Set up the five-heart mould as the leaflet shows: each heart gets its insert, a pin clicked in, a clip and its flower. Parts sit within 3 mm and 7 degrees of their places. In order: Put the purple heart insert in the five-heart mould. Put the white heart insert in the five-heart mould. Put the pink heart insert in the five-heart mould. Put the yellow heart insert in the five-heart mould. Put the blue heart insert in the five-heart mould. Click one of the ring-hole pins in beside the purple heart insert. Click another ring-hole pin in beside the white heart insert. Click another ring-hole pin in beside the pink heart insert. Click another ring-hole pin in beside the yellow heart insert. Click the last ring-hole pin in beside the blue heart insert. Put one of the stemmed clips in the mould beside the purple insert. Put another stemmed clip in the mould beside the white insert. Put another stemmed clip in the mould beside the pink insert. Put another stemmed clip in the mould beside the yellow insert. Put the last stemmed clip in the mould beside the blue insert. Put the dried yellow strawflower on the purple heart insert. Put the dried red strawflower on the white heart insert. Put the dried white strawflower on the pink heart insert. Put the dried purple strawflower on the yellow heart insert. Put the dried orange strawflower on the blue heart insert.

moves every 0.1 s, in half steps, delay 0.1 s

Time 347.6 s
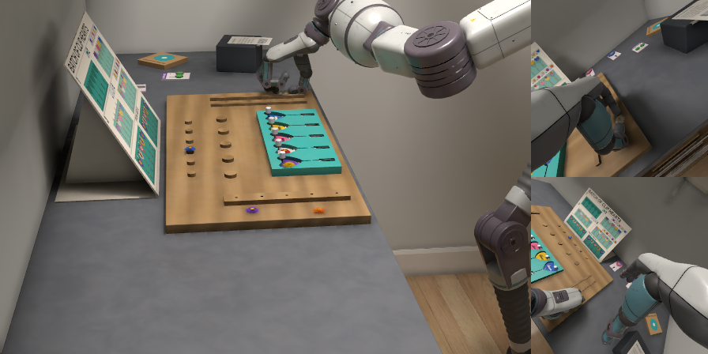C524 R501609789499600499412499453119t521486652i530630654m506630655e599478835 L514676768494600501600506493009t524464633i527424636m509446593e588623658

Lt500499500i500502500
Lt500499499i500502499m500500499
Lt501498498i501503497m500500496
Li501503498
Lt500496499i501504499m500500496
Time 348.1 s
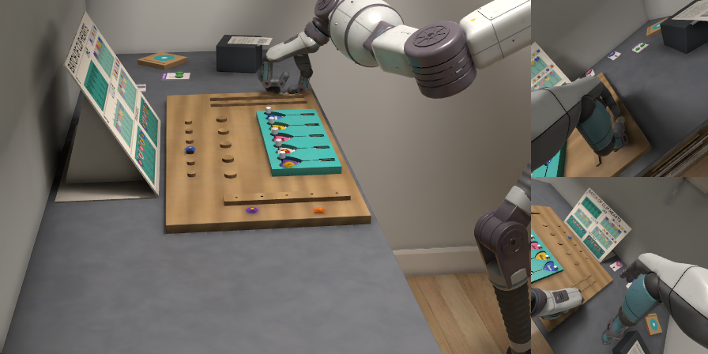C524 R501609789499600499412499453119t521486652i530630654m506630655e599478835 L514676768494600501600506493007t524463633i527426635m509446590e588623658

Lm500500496
Lm500500496
Lm500500496
L500494500
L499484499m500500497
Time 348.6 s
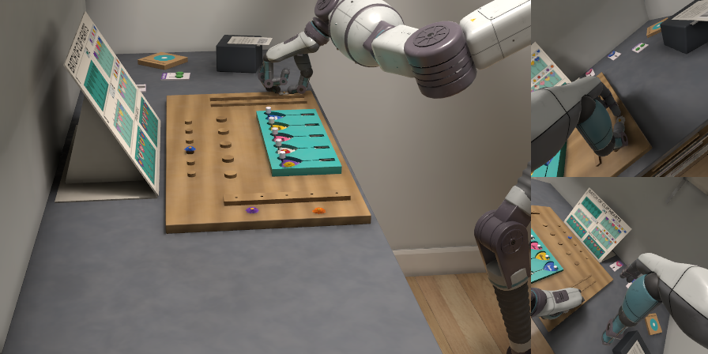C524 R501609789499600499412499453119t521486652i530630654m506630655e599478835 L514676768494600501600506493007t524463633i527426636m509446585e588623658

L489474488499498499500
L475470474499496499500m500499498
L459466451500492500500e494476476
L445466428500488500500e495474463
L442466406500486500500e500476450
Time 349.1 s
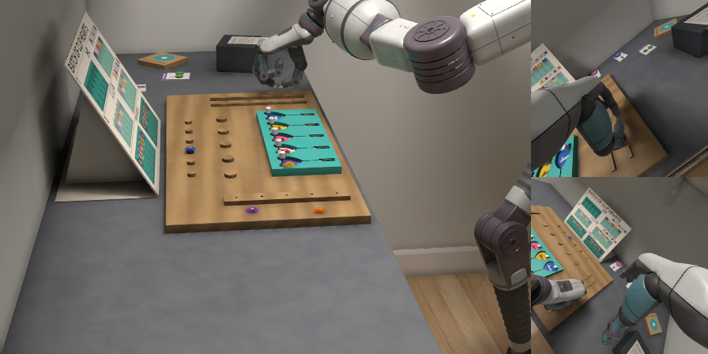C524 R501609790499600499412499453119t521486652i530630654m506630655e599478835 L509669762494600500600506497007t524463633i527427636m509445581e587619655

L445470392500484500500e507480441
L457480384500484500500e515484434
L468494382500484500500e522492430
L481500378500484500500e526498426
L491500377499484501500e532498423
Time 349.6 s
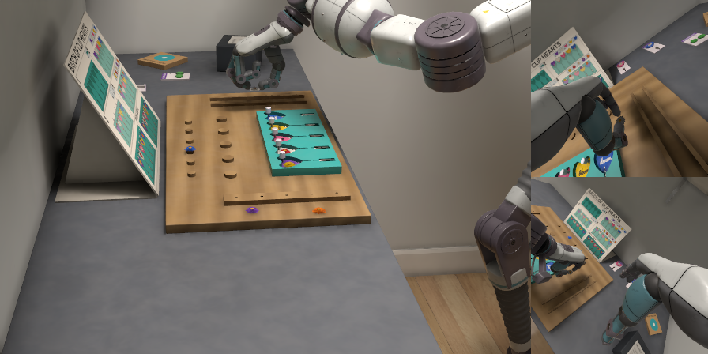C524 R501609789499600499412499453119t521486652i530630654m506630655e599478835 L495663729494600499599506513007t524463633i527427636m509445581e591615634

L505500377499484501500e539500419
L518500379500484500500e545500419
L534502382500484500500e552502418
L546500388500484500500e556502420
L555506410499486499500e553508431
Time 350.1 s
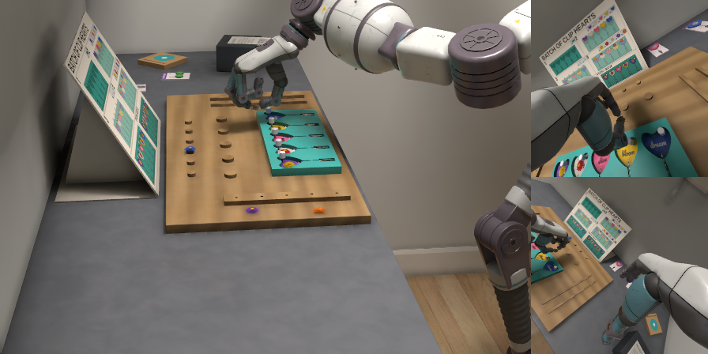C524 R501609789499600499412499453119t521486652i530630654m506630655e599478835 L499662699493600499596507526007t524463633i527427636m509445581e602615616

L556512434499488499500e548510446
L545522460499492499500e535512467
L529526481500494497500
L514524495
L503514500
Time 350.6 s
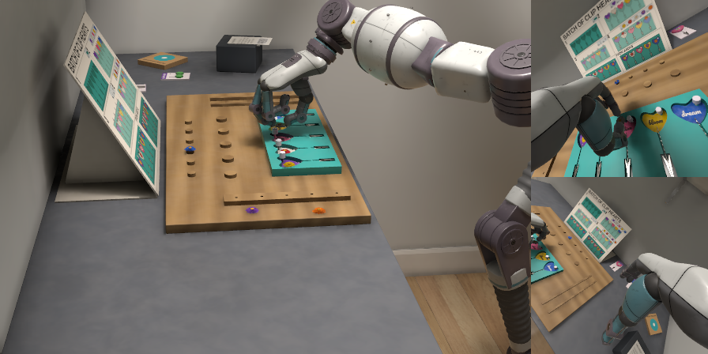C524 R501609789499600499412499453119t521486652i530630654m506630655e599478835 L512667682494600498593506536007t524463633i527427636m509445581e614618603

L500506500
hold
hold
hold
L500506500
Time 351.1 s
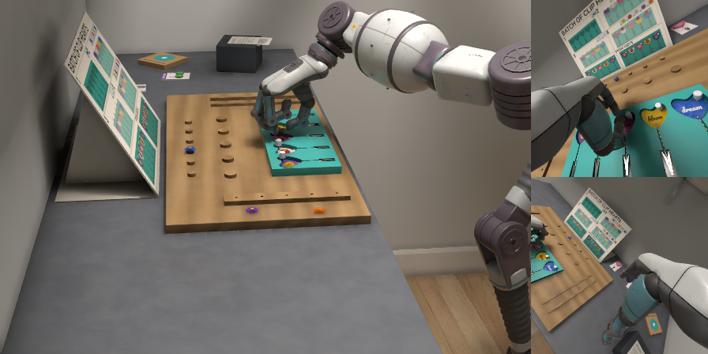C524 R501609789499600499412499453119t521486652i530630654m506630655e599478835 L512668682494600498593506536007t524463633i527427636m509445581e614619603

L499512501
L500514500
L499514499499500501500
L499512499
L500508500
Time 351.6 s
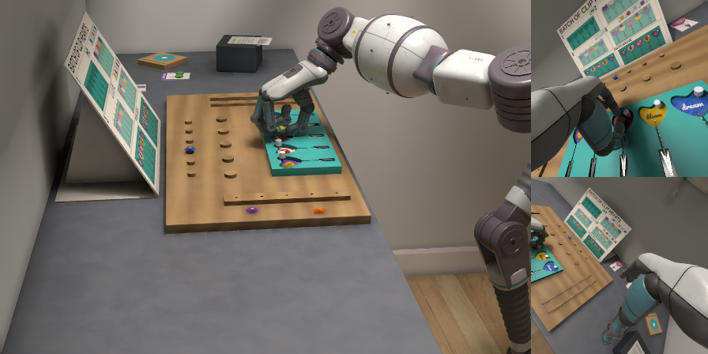C524 R501609789499600499412499453119t521486652i530630654m506630655e599478835 L512672682494600497593506536007t524463633i527427636m509445581e615621604

hold
hold
hold
Lt501498500i500502499
L500498500t500501500i500501500
Li500499500
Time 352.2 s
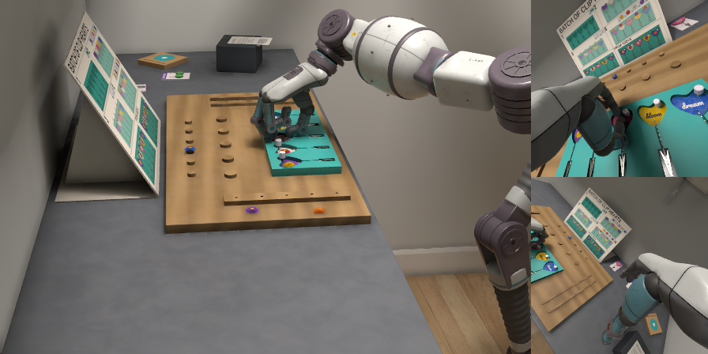C524 R501609789499600499412499453119t521486652i530630654m506630655e599478835 L512672682494600497593507536007t524463634i527427636m509445581e615621604

hold
Lt500501500i500497500m500500501
Lt500504500i499493500m500501506
Li499493499m500500507
Lt500501500m500500507
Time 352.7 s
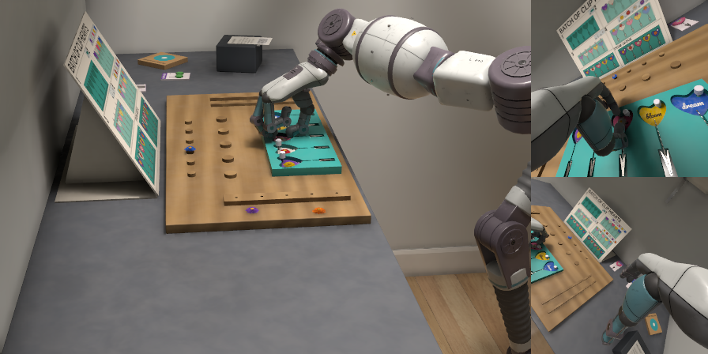C524 R501609789499600499412499453119t521486652i530630654m506630655e599478835 L512672682494600497593507536011t524465633i527423636m509445583e615621604

Lm500500506
L500492500t500503500i499495500
L499484499i499495500
L498476486e500480489
L495472466m500500501
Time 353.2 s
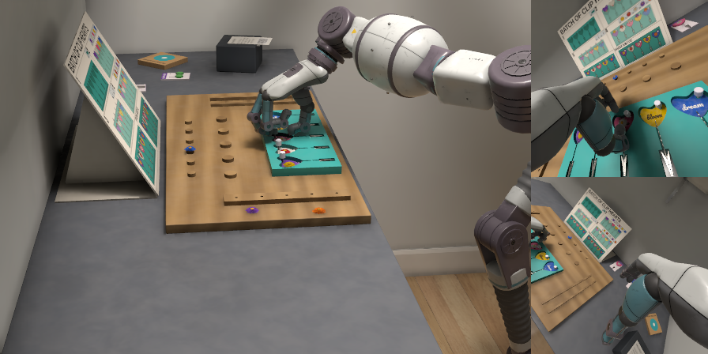C524 R501609789499600499412499453119t521486652i530630654m506630655e599478835 L512670682494600498593507536018t524469633i525415635m509446592e615620604

L489470436500502500500
L486476409501504499500
L482484391501504499500e541470445
L481494381500504500500e545472446
L479498376e550478450
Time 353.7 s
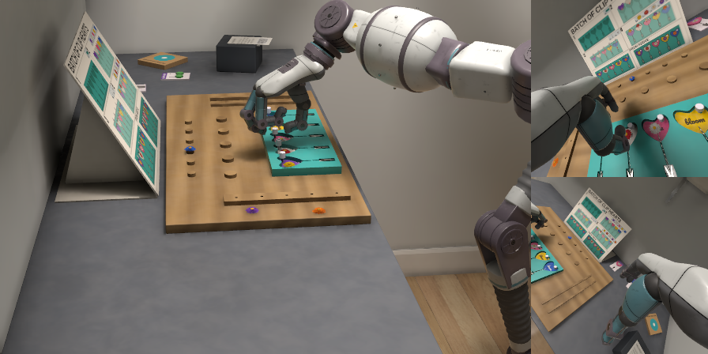C524 R501609789499600499412499453119t521486652i530630654m506630655e599478835 L508663660494600497594506533020t524470633i525414635m509446593e624612590

L479500376501504501500e547480456
L478500378e544480462
L479500376500504500500e539482469
L479504376e535484473
L482514379501502501500e530490477
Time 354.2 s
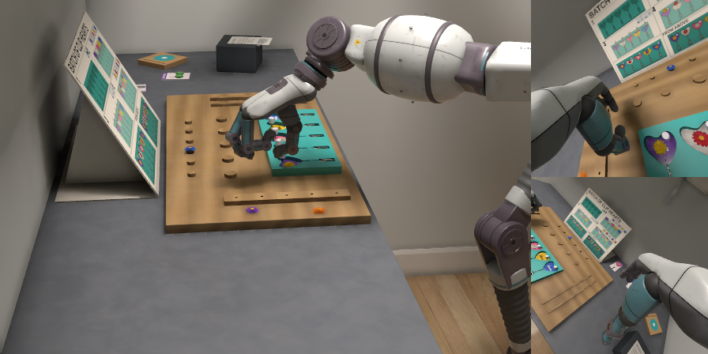C524 R501609789499600499412499453119t521486652i530630654m506630655e599478835 L503663629495600498595506530020t524470633i525414635m509446593e633607582

L483524395501504501500e523496484
L486528412
L490524440
L494514464
L498506486499500501500
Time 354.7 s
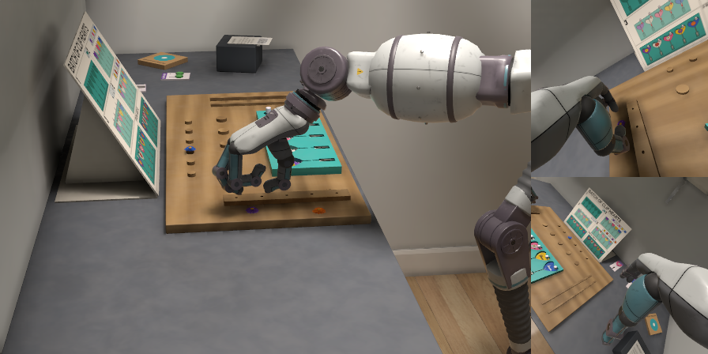C524 R501609789499600499412499453119t521486652i530630654m506630655e599478835 L499669602494600499596506528020t524470633i525414635m509446593e639606579

hold
L500500500
hold
L500502500
L500510500
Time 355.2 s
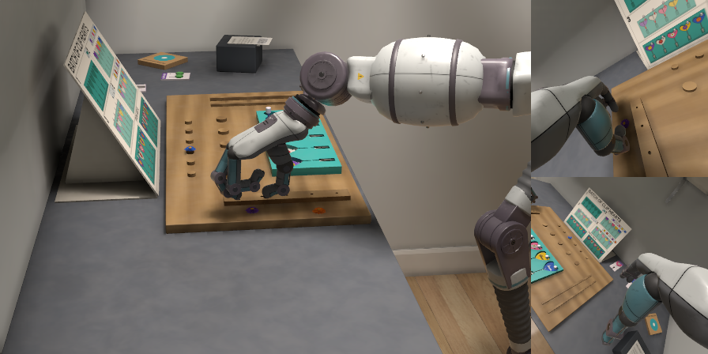C524 R501609789499600499412499453119t521486652i530630654m506630655e599478835 L499670601494600498596506528020t524470633i525414635m509446593e639606578

L500518500
L500522500
L499522499
L500520500
L500516500
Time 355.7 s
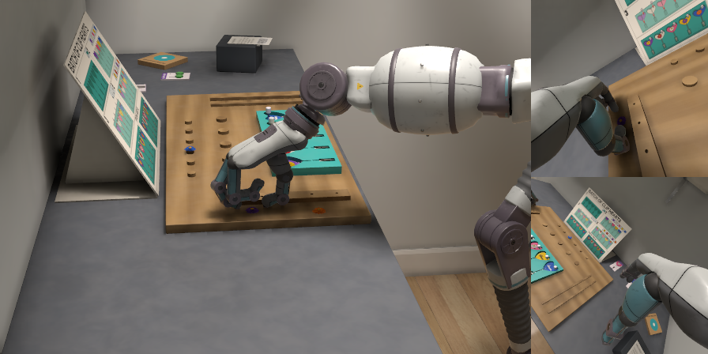C524 R501609789499600499412499453119t521486652i530630654m506630655e599478835 L499675601494600498596506528020t524470633i525414635m509446593e639609580

hold
hold
Lt500498500i500502500
Lt500495500i500505500
hold
Li500505500
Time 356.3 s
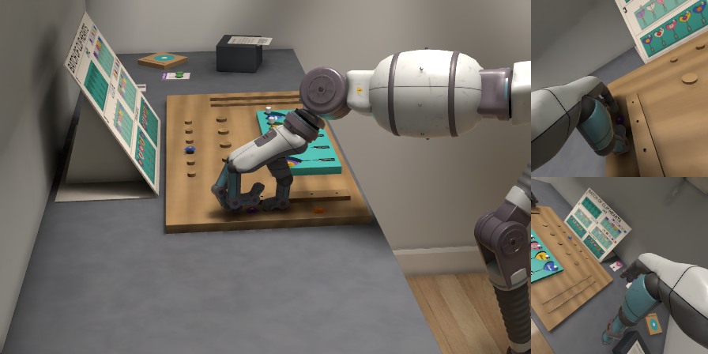C524 R501609789499600499412499453119t521486652i530630654m506630655e599478835 L499676601494600498596506528016t524468633i526417635m509446593e639610580

Lt500498500i500505500
Li501505500
Lt500498500i501505500
Lt500497500i501505500
Lt500496500i500505500
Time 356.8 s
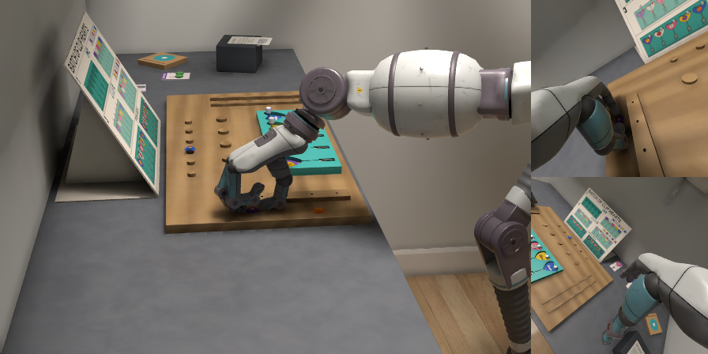C524 R501609789499600499412499453119t521486652i530630654m506630655e599478835 L499676601494600498596506528009t524464633i527424635m509446593e639610580

Lt500501500i500501500
Lt500499499i500502499m500500498
Lt501498498i501503498m500501496
Lt501495498i501504498
Lm500500496
Lt500496499m500500496
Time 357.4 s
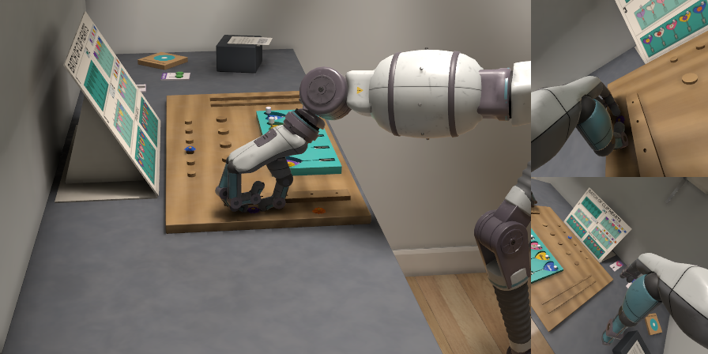C524 R501609789499600499412499453119t521486652i530630654m506630655e599478835 L499676601494600498596506528007t524463633i527426635m509446589e639610580

Lm500500496
Lm500500496
L500500500
L500492500m500499497
L500484503
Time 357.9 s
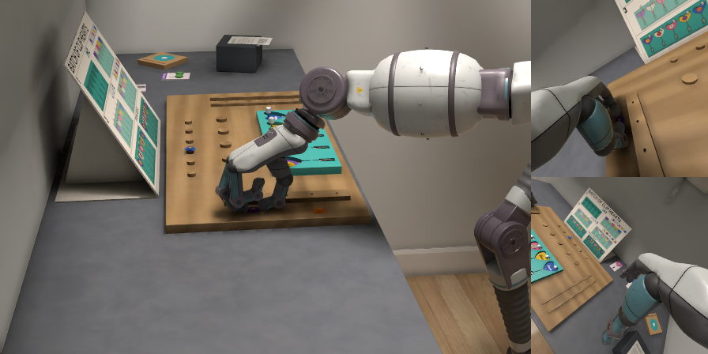C524 R501609789499600499412499453119t521486652i530630654m506630655e599478835 L499676601494600498596506528007t524463633i527426635m509446584e639610580

L497474514e493484498
L493468531e486482502
L487464559e474488511
L483464584500498500500e463494519
L482464603e454498527
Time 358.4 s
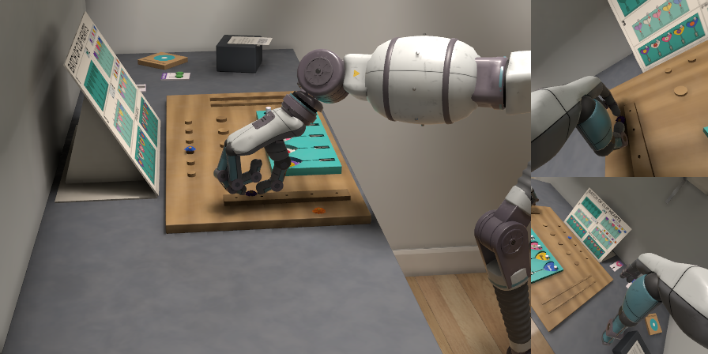C524 R501609789499600499412499453119t521486652i530630654m506630655e599478835 L498669608494600498596506528007t524463633i527426635m509445582e636606580

L485468613499498499500e451498533
L490480617499496499500e452504537
L492492617e451510541
L498500617500498500500e453514544
L501500617500498500500e455514545
